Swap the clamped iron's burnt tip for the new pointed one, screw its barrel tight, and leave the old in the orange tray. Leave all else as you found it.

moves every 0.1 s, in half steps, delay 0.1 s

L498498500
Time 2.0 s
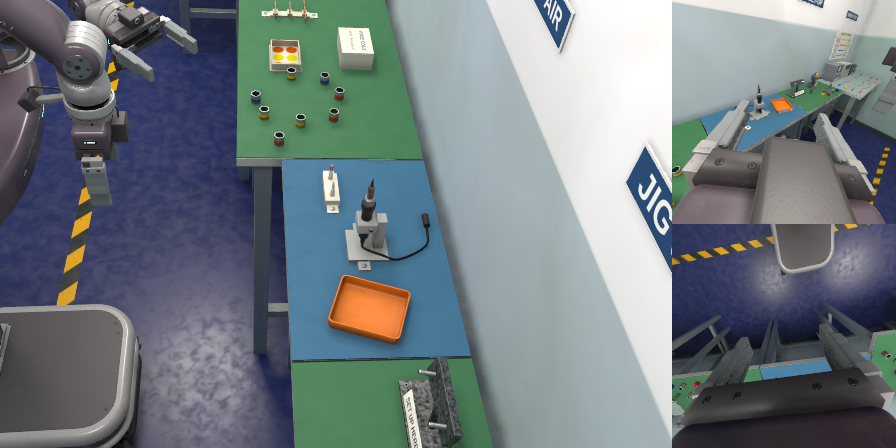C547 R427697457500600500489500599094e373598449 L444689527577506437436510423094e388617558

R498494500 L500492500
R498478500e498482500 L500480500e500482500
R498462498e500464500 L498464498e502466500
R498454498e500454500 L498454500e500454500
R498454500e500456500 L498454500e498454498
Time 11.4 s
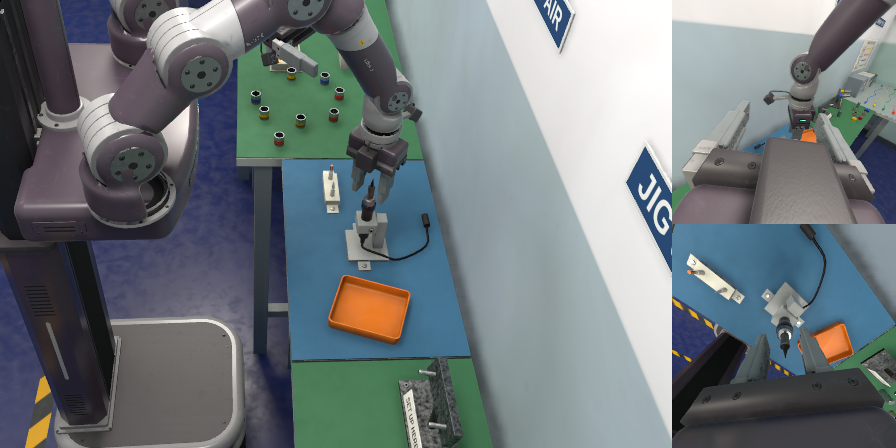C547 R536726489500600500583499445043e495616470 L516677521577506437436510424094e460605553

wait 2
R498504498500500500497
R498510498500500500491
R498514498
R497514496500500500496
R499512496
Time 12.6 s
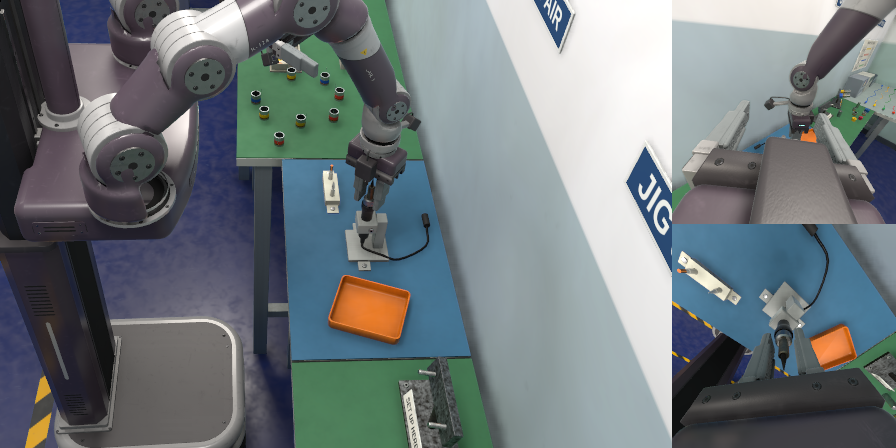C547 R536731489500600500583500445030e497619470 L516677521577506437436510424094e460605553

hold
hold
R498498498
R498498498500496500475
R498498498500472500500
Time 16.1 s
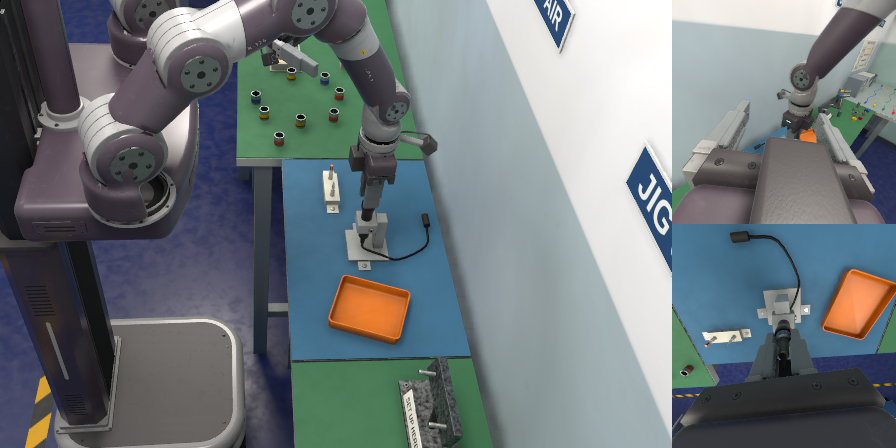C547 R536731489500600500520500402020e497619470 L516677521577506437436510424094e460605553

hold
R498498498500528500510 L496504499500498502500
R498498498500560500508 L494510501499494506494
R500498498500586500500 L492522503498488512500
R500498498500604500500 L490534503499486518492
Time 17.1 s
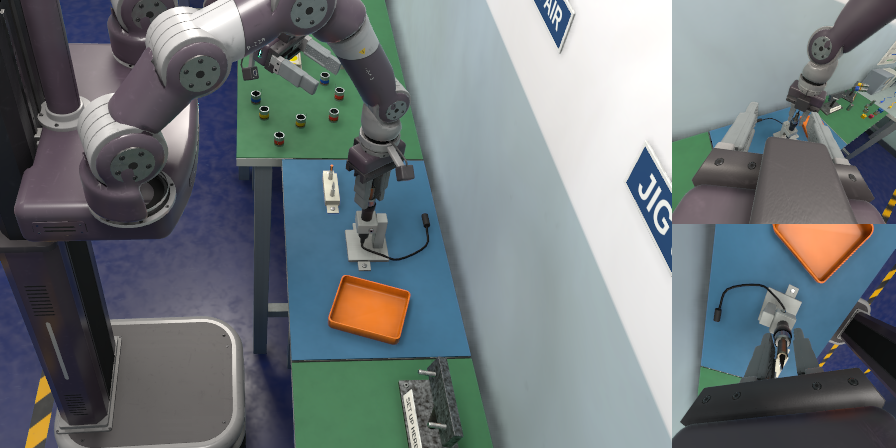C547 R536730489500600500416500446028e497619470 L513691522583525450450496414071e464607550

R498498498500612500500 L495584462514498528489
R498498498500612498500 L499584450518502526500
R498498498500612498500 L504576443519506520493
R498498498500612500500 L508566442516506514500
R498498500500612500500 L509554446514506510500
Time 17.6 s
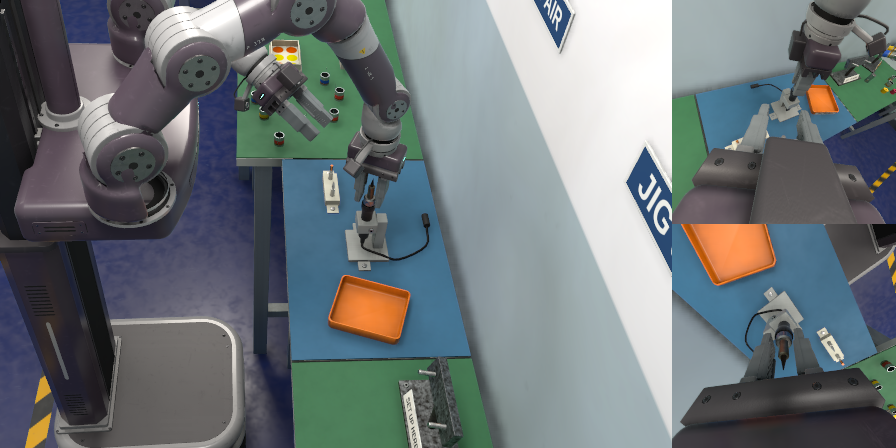C547 R536730489500600499411501545028e496619470 L513713511575550457452496412042e474615535

R498500500500614500500 L508536458509504505500
R498500498500612500500 L505518475506502501500
R498498498500612500500 L500506488
R496498501500612498500 L499500496500502502497
R498498500500612498500 L498498500500500500497
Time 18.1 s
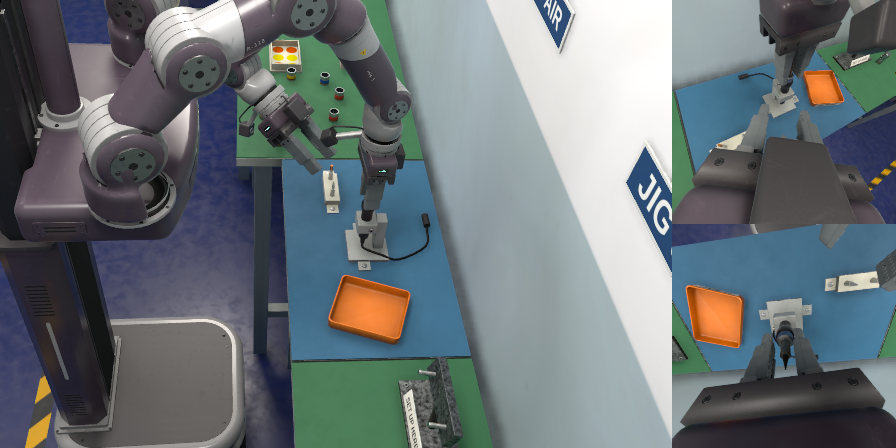C547 R536730489500600499495500600028e497619470 L515723501571557459450500414042e477620524

R498498500500612498500 L498498500500500500500
R498498500500612500500
R498498500502612500500
R498498498502612498500
R498498498500612498500
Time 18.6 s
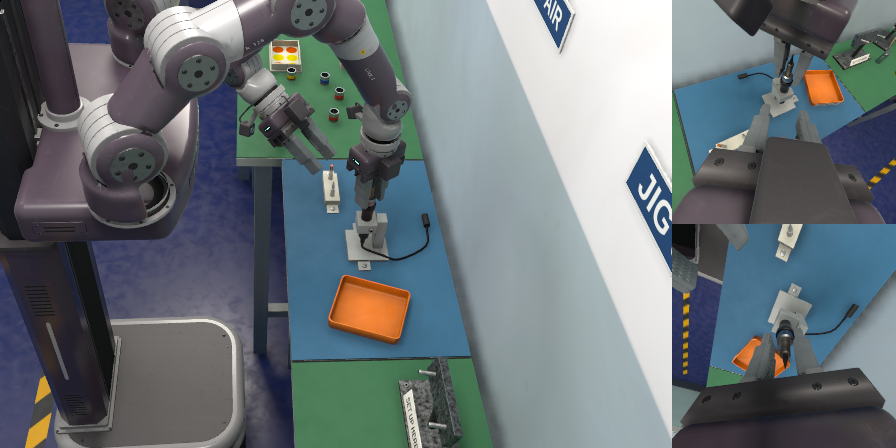C547 R536730489500600500584500555028e496619470 L515723501571557459450500414039e477620524

R498498500500612500500
R498498500500608500500
R498498500500594500500
R498498500500568498471
R498498500500514498500
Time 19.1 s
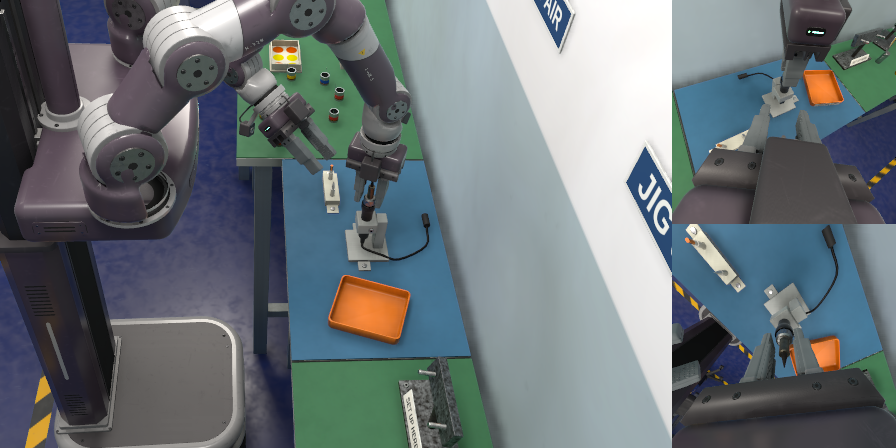C547 R536730489500600500592500460028e496619470 L515723501571557459450500414039e477620524

R498498500500460500500
R498498500500418500500
R498498500500396500500
R496498501500388500500
R496498501500386500500
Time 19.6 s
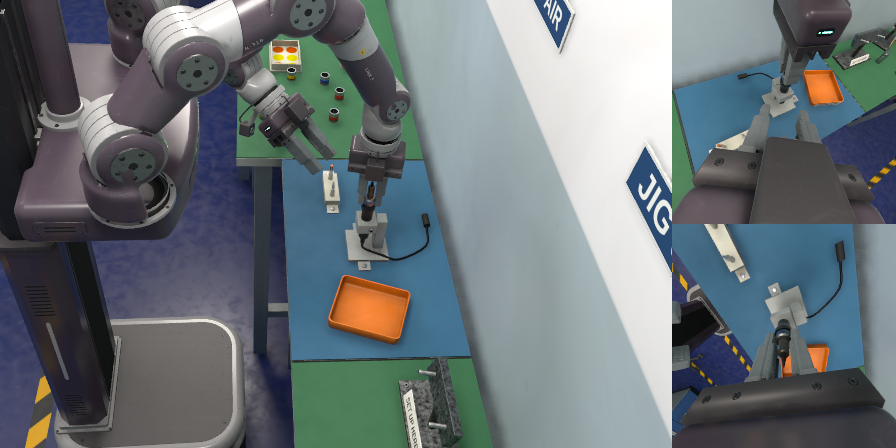C547 R536730489500600500600500498021e496619470 L515723501571557459449500414039e477620524

R496498501500386502500
R496498499500388502500
R494498499500388500500
R494498499498388500500
R494498499498388502500
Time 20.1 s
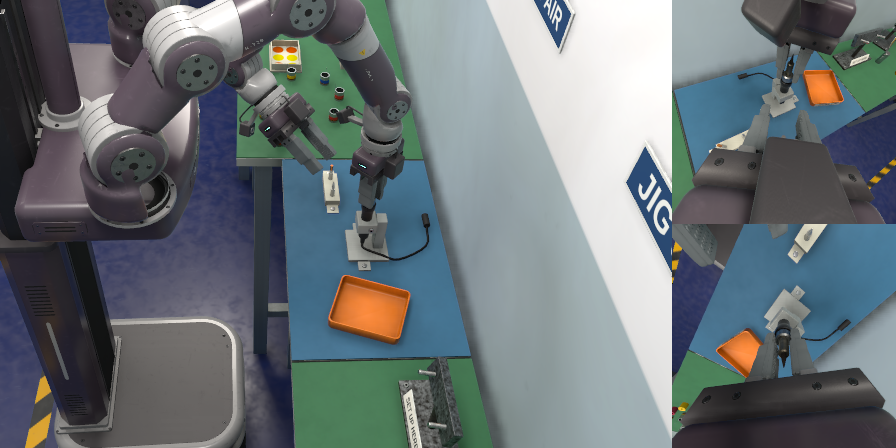C547 R537730489501600500551499586021e496619470 L515723501571557459450500414039e477620524

R494498499498388502500
R493498497498386502500
R493498497498388502500
R493498497498388500500
R493498495498388500500
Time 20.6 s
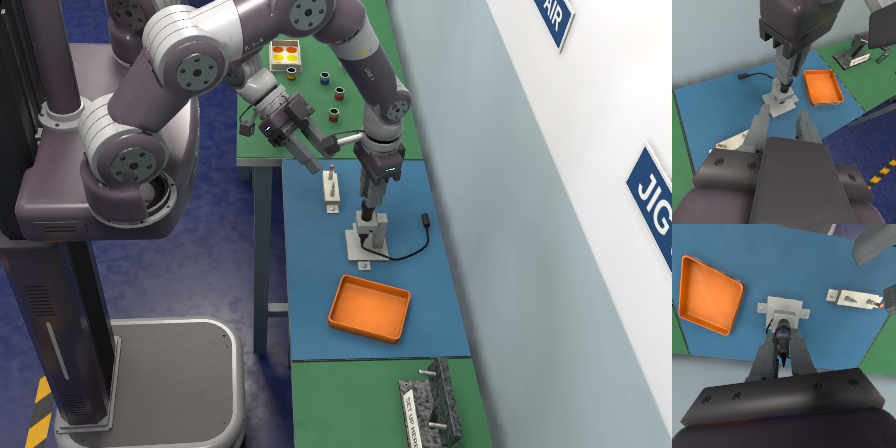C547 R537730489501600501451500587021e496619470 L515723501571557459450500414039e477620524

R493498495498388500500
R493498495498386500500
R495498495498388500500
R495498495498388500500
R495498495498388500500
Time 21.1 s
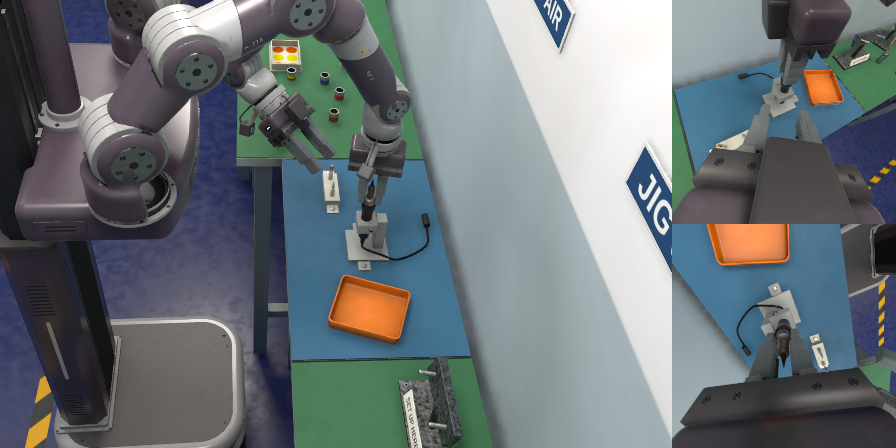C547 R536730490500600501400500502021e496619470 L515723501571557459450500414039e477620524

R497498494498388500500
R497498494498388500500
R497498494498388500500
R497498494500386500500
R499498496500390500500
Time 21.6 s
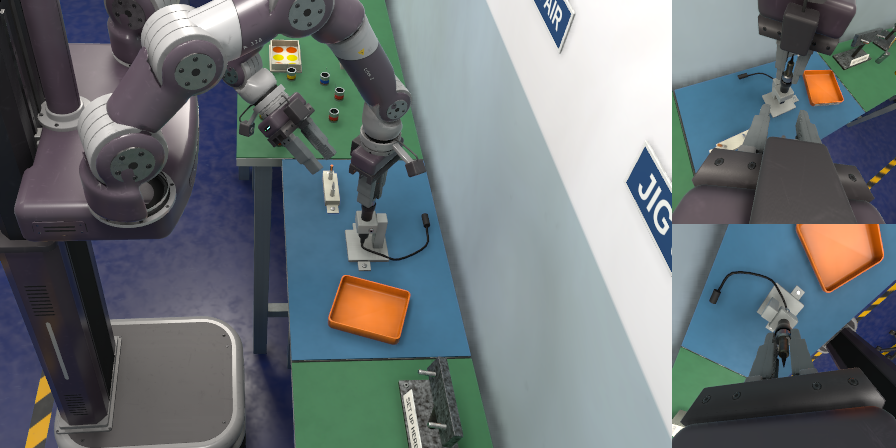C547 R536730489500600500448500414021e496619470 L515723501571557459449500414039e477620524

R499498496500406498500
R499498496500428498500
R499498496500458500500
hold
hold
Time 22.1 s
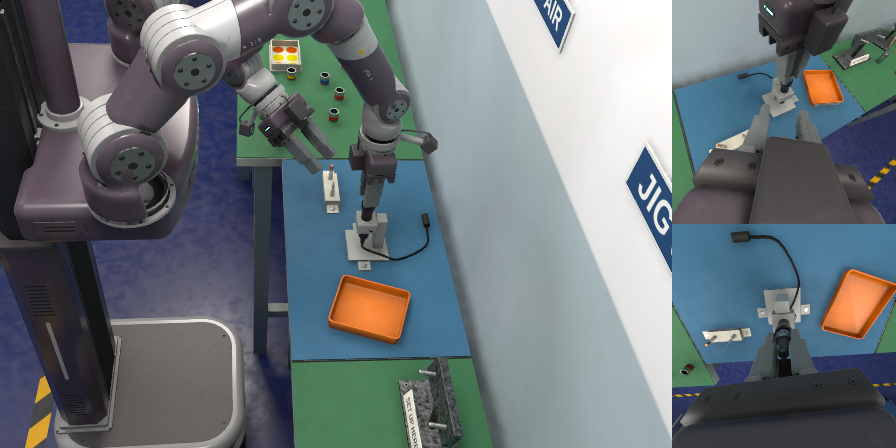C547 R536730489500600500521500402021e496619469 L515723501571557459449500414039e477620524

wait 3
L498498498
hold
hold
R500498498500530500510 L498498498
R500498498500560500508
R500498498500588498500
R498498498498604498500
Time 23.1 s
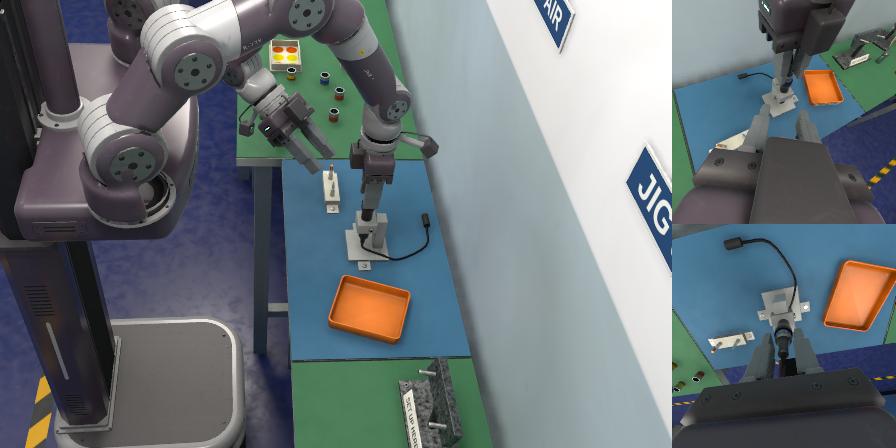C547 R536730489500600500501500400029e496619469 L515722501571557459449500414039e477620524

R496498501500610500500
R498498500500612500500
R500498500500612500500
R498498500500614500500
R498498498500614500500
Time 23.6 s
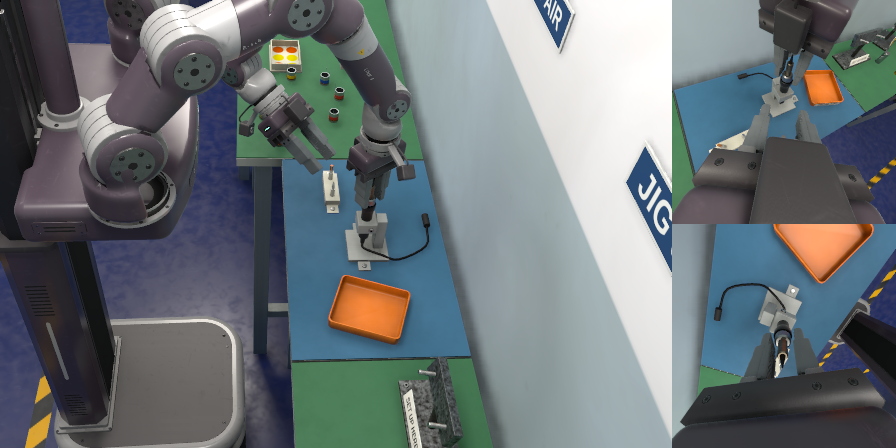C547 R536730489500600500416500445029e496619469 L515722501571557459449500414039e477620524

R498498498500612498500
R498498500500612498500
R498498500500612500500
R498498500500612500500
R498500498500612500500
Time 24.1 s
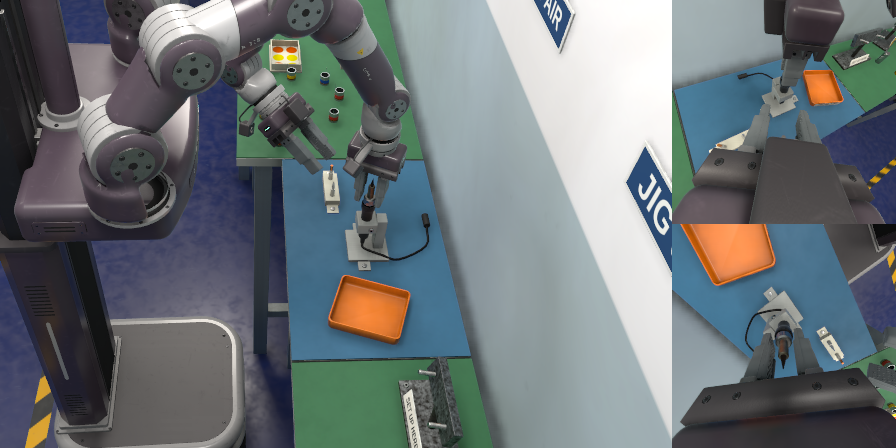C547 R536730489500600500411500546029e495619469 L515722501571557459449500414039e477620524

R498500500500614500500
R498498500500614500500
R498498500500612500500
R498498498500612498500
R498498498500612498500
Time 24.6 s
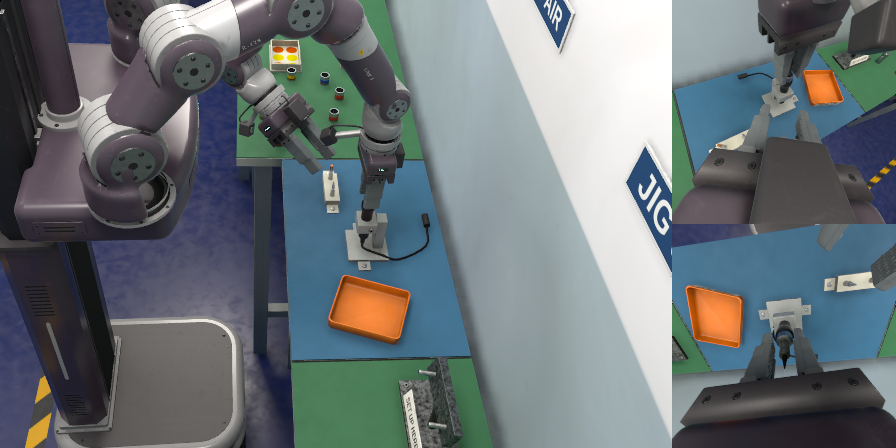C547 R536730489500600500495500600029e496620470 L515722501571557459449500414039e477620524

R498498500500612500500
R498498500500612500500
R498498500500612498500
R498498500500614498500
R498498500502612498500
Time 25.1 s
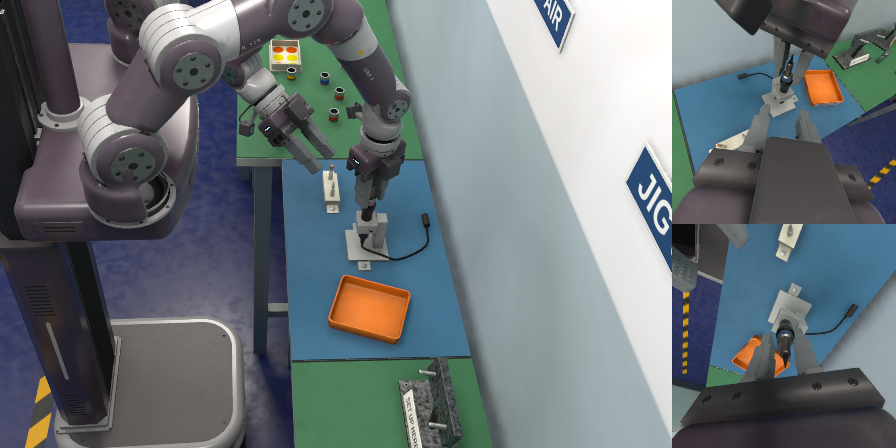C547 R536730489500600499584500555029e495620470 L515723501571557459449500414039e477620524

R500498498500612498500
R498498498500610500500
R498500500500594500500
R498498500500566500471
R498498500500512500500
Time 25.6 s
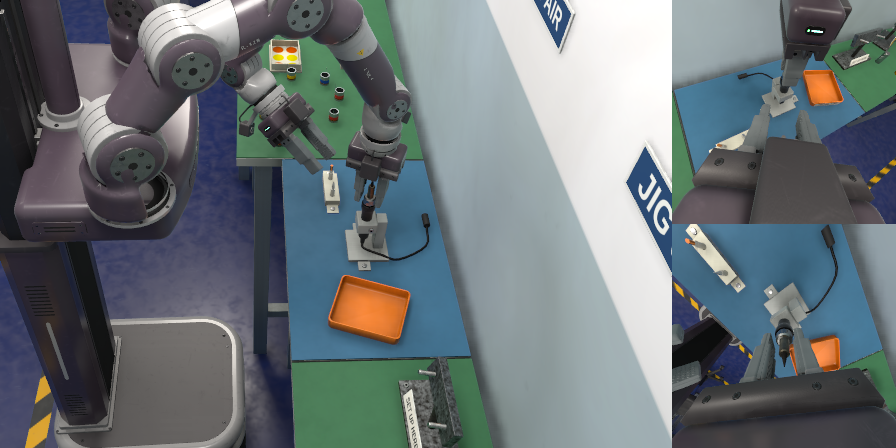C547 R536730489500600500592500460029e495620469 L515722501571557459449500414039e477620524

R498498500500458500500
R498498500500418500500
R498498500500398500500
R496498501500390500500
R496498501500388500500
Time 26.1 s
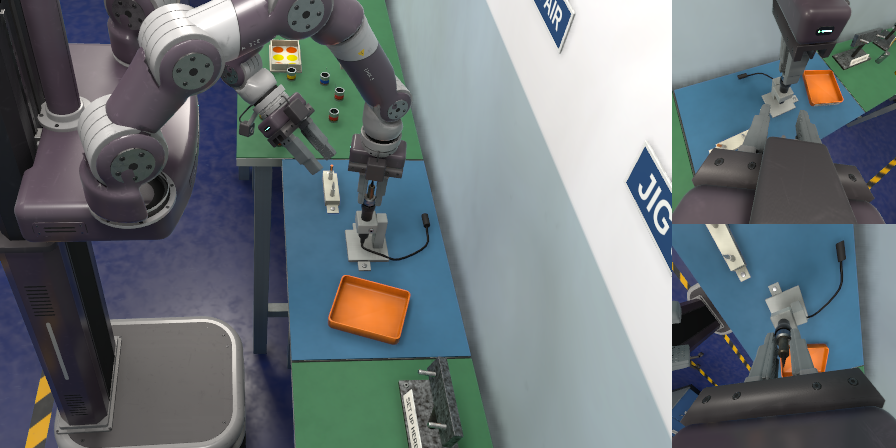C547 R536730489500600499600500509021e495620469 L515723501571557459449500414039e477620524

R496498501500388502500
R496498499500386502500
R494498499500386502500
R494498499500388502500
R494498499500388502500
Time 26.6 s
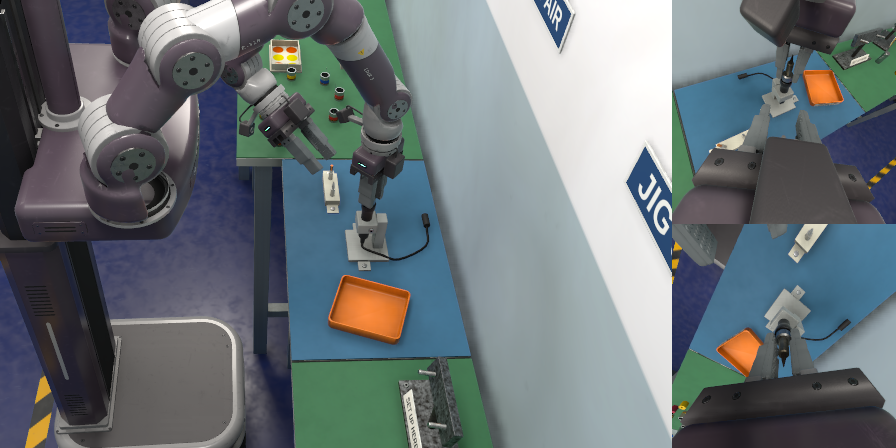C547 R537730489501600500551500586021e495620469 L515723501571557459450500414039e477620524

R494498499500388502500
R493498497498388502500
R493498497498388502500
R493498497498388502500
R493498495498388502500
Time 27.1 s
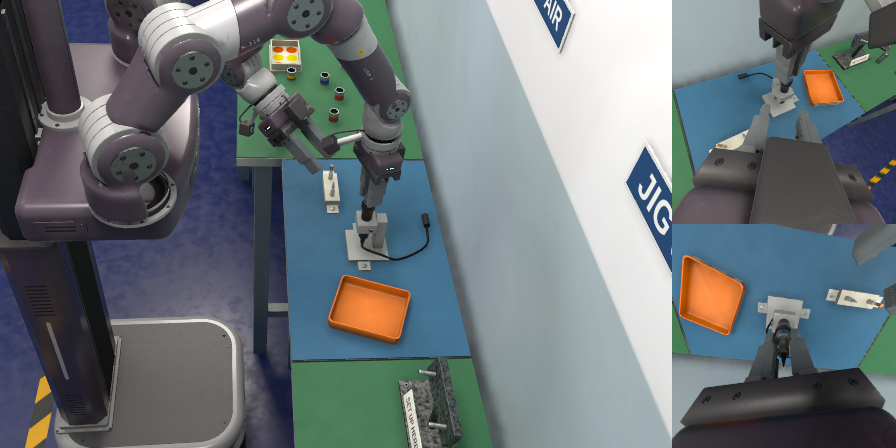C547 R537730489501600500451500587021e495620469 L515723501571557459450500414039e477620524

R493498495498388502500
R493498495498388502500
R495498495498386500500
R495498495498388500500
R495498495498388500500
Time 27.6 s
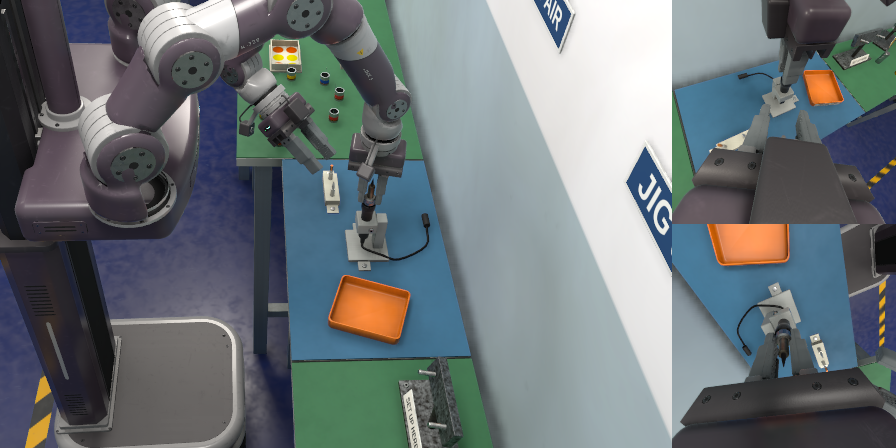C547 R536730490501600501400501501021e495620469 L515723501571557459450500414039e477620524

R497498494498388500500
R497498494498388500500
R497498494498388500500
R497498494498388500500
R499498496498390500500
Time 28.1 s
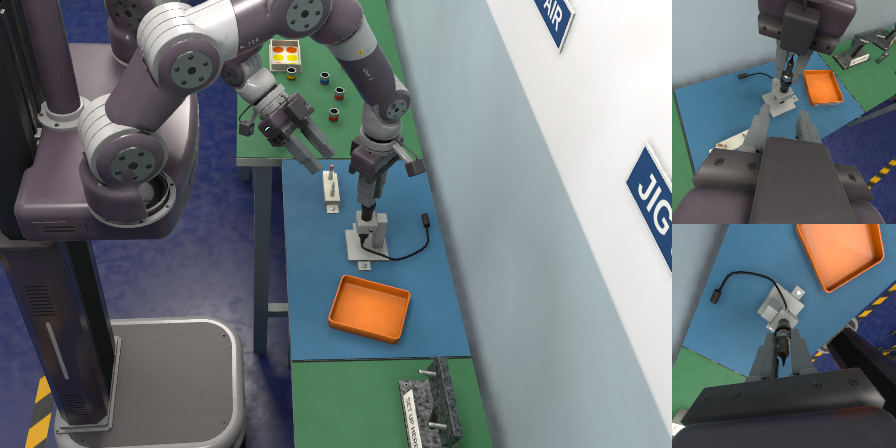C547 R536730489500600501448500414021e495620469 L515722501571557459449500414039e477620524

R499498496498406500500
R499498496498428500500
R499498496498460500500
Re509488505
R500498498500498498500
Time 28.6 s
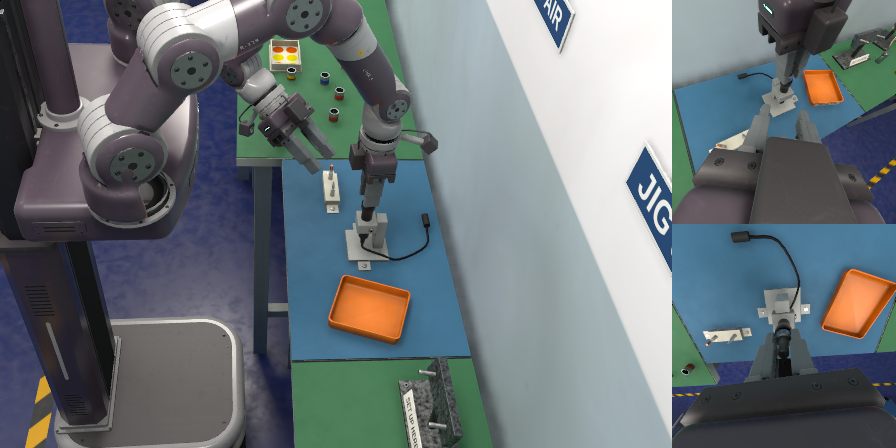C547 R536730489500600500520500402021e495620469 L515722501571557459449500414039e477620524

hold
hold
R500498498498528500510
R500498498498560500508
R500498498500586498500
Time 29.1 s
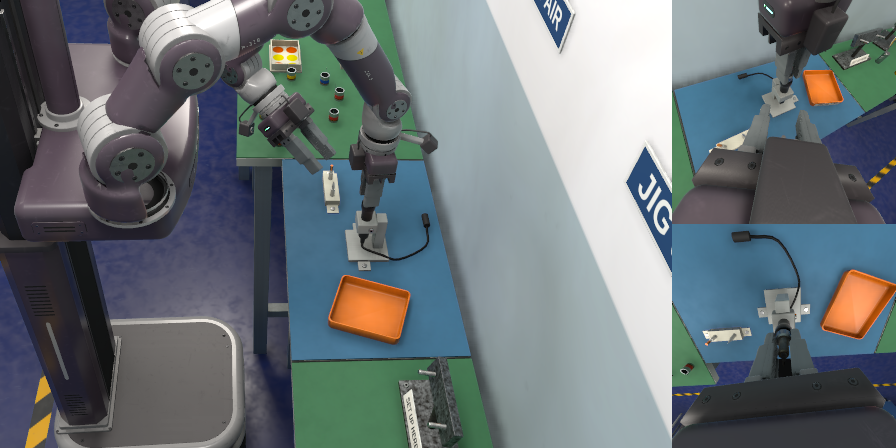C547 R536730489500600500514500401027e496620469 L515722501571557459450500414039e477620524

R498498498500602498500
R496498499500612500500
R498498500500614500500
R498498500500612500500
R498498500498612500500
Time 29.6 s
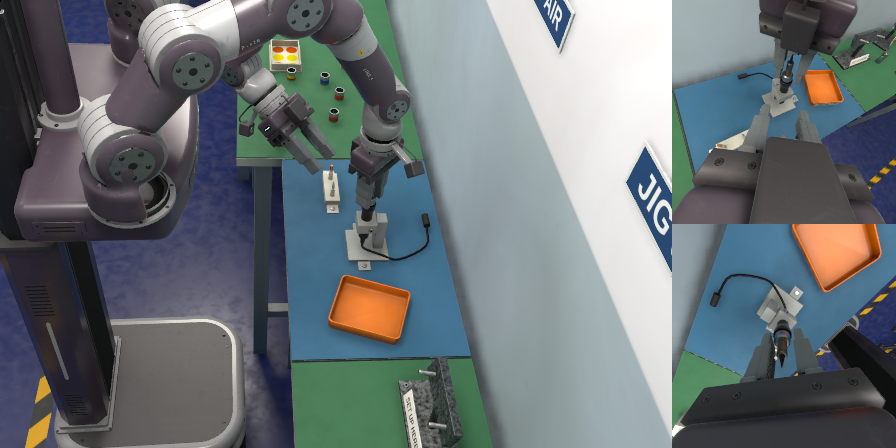C547 R536729489500600500429500429029e495619469 L515722501571557459449500414039e477620524

R498498498498612500500
R498498498500614498500
R498498500500614498500
R498498500500612500500
R498500500500610500500
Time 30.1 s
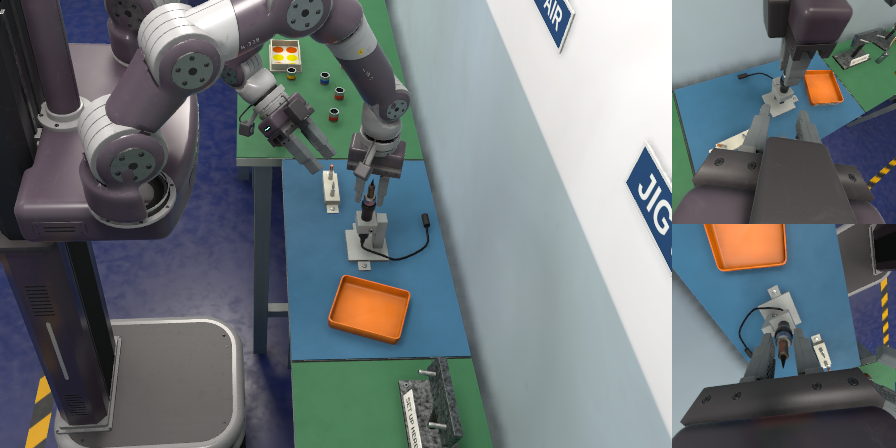C547 R536729489500600500404500527029e495619469 L515722501571557459449500414039e477620524

R498500498500612500500
R498498500500612500500
R498498500500612498500
R498498500500612498500
R498498498500612500500
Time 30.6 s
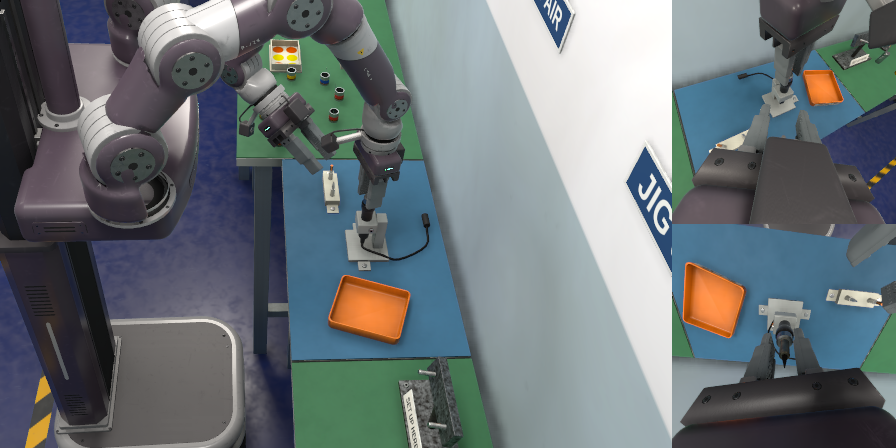C547 R536730489500600500474501597029e495620469 L515723501571557459449500414039e477620524

R498498498500612500500
R498498500500614500500
R498498500500612498500
R498498500500612498500
R498498500500612498500
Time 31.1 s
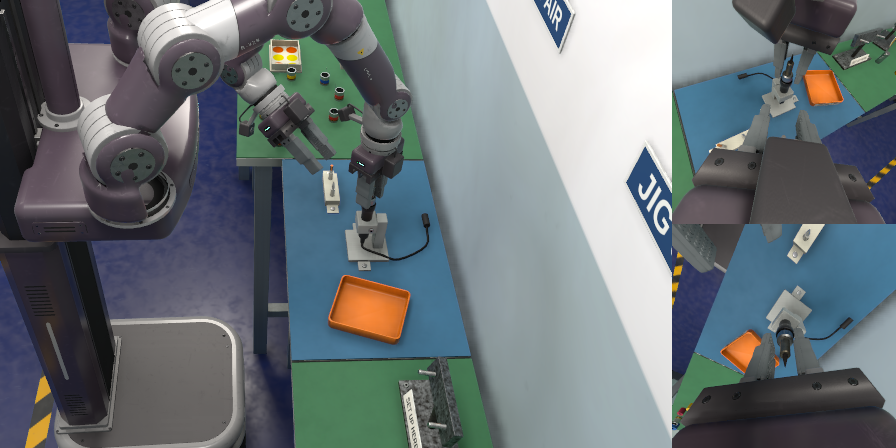C547 R536729489500600499571500571029e495620469 L515723501571557459449500414039e477620524

R498498498500612500500
R498498498502612500500
R500500500500608498500
R498498500500594498500
R498498500500568500471
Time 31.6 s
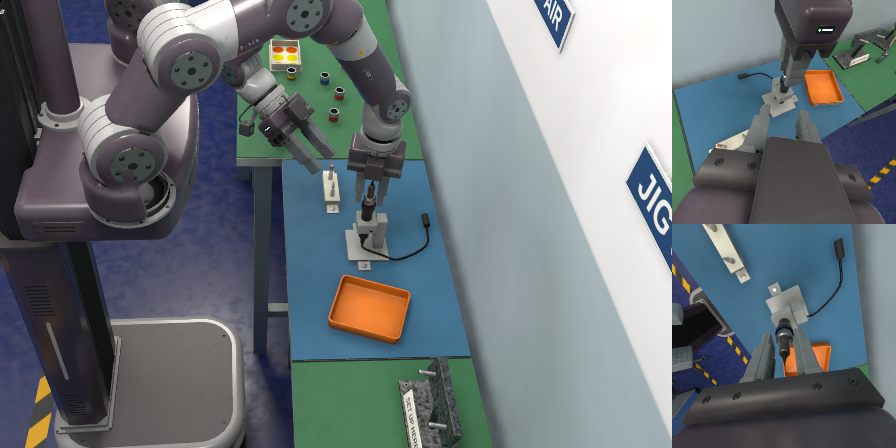C547 R536730489500600500594500467029e495620469 L515723501571557459449500414039e477620524

R498498498500514500500
R500498500500458500500
R498498500500418500500
R498498500500396500500
R496498501500388500500
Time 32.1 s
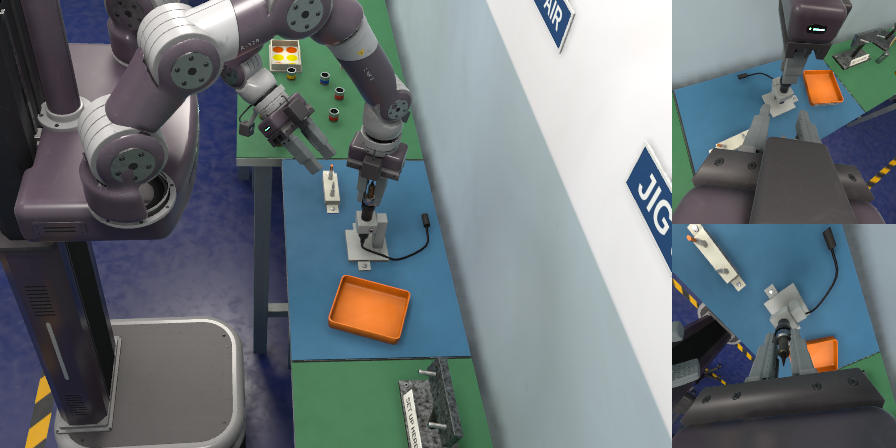C547 R536729489500600500598500478020e495620469 L515723501571557459449500414039e477620524

R496498501500388500500
R496498501500388500500
R496498499500388502500
R494498499500388502500
R494498499500388502500
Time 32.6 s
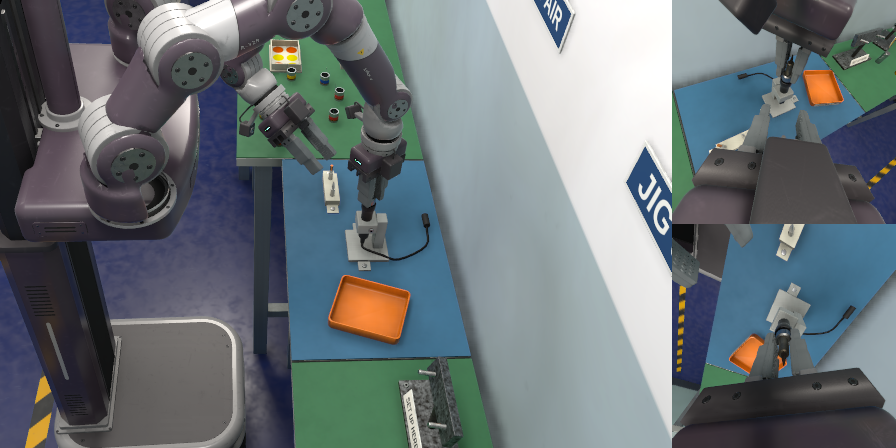C547 R537729489500600500568500573020e495620469 L515723501571557459449500414039e477620524

R494496499500388502500
R494496499500388502500
R493496497498386502500
R493494497498388502500
R493494497498388502500
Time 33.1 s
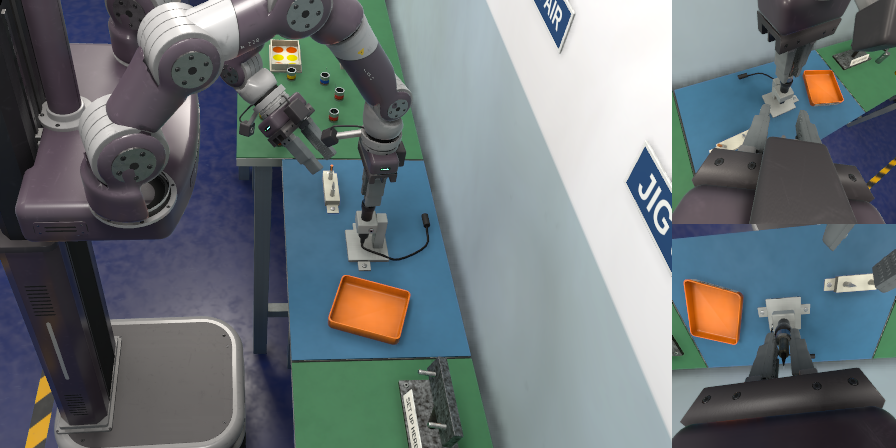C547 R537729489501600500470500595020e495620469 L515723501571557459450500414039e477620524

R493494495498388502500
R493494495498388502500
R495494495498388500500
R495494495498388500500
R495494495498388502500
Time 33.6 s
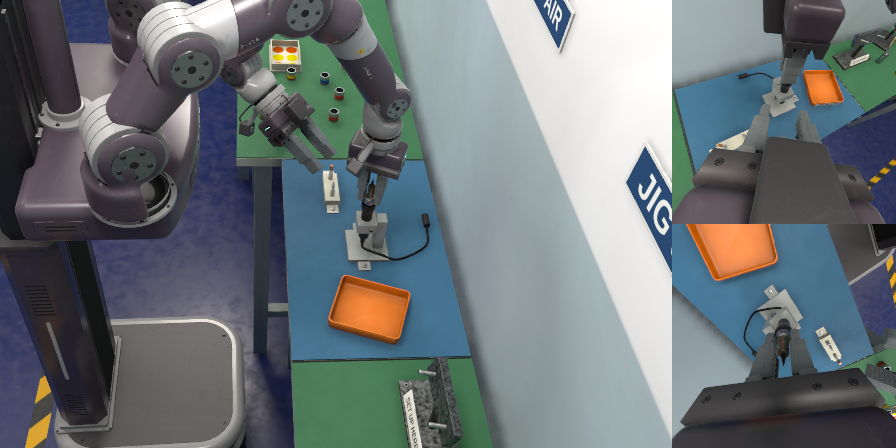C547 R536729490501600500402501522020e495619469 L515723501571557458450500414039e477620524

R495494495498388500500
R497494494498388500500
R497494494498388500500
R497494494498386500500
R497494494498386500500
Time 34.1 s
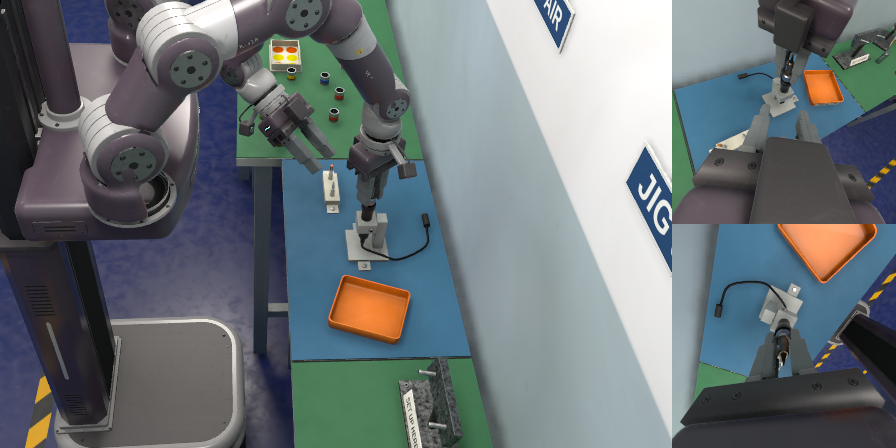C547 R536729489500600500431501427020e495619469 L515722501571557459449500414039e477620524

R499494496498392500500
R499494496498406500500
R499494496498428500500
R499494496498460500500
R499494496498486500500
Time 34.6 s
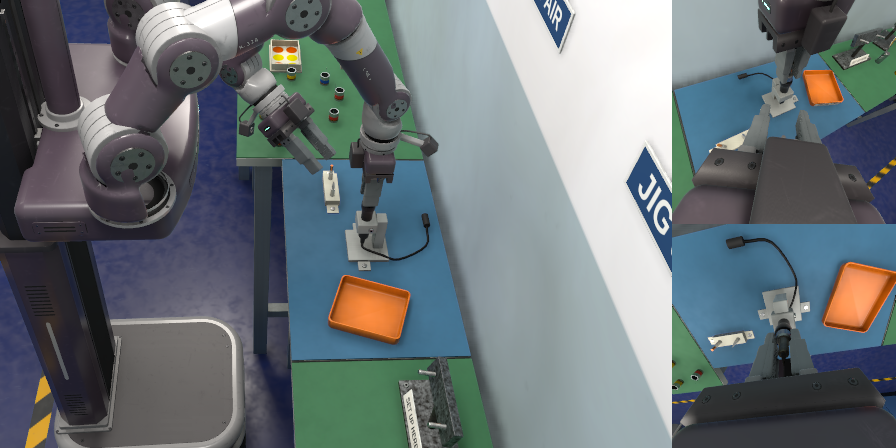C547 R536729489500600500515500401020e495620469 L515722501571557459449500414039e477620524

hold
hold
R498498498500500500500
hold
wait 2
R498496498500530498510
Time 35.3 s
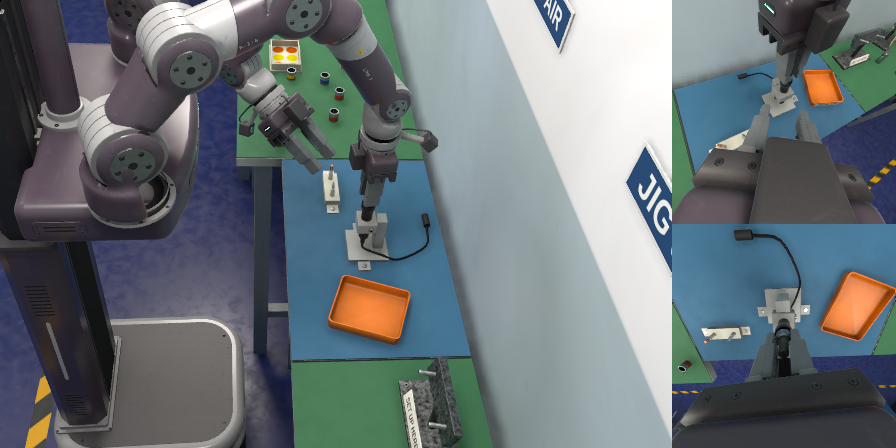C547 R536729489500600500522500402020e495620469 L515722501571557459449500414039e477620524

R500494498498562498508
R500494498498586500500
R498496498500602500500
R498500498500612498500
R498500500500614498500
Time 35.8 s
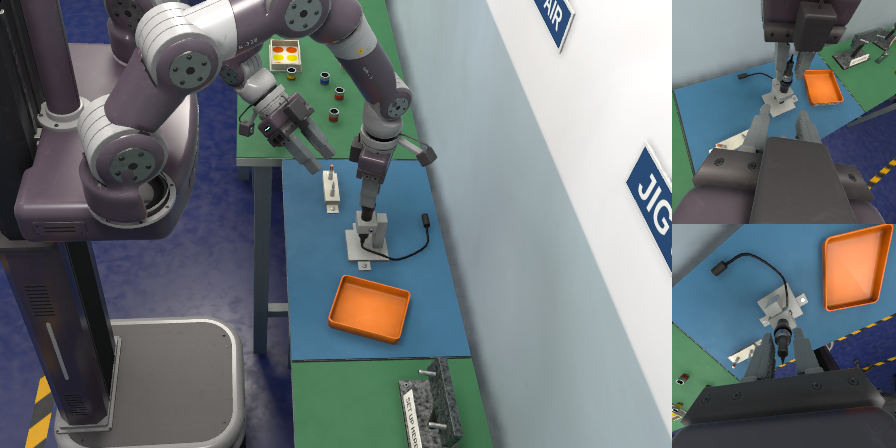C547 R536729489500600500464500407028e495619469 L515722501571557459449500414039e477620524

R498502500500612500500
R498500500500612500500
R498500498500612500500
R498498500500612500500
R498498500500612500500
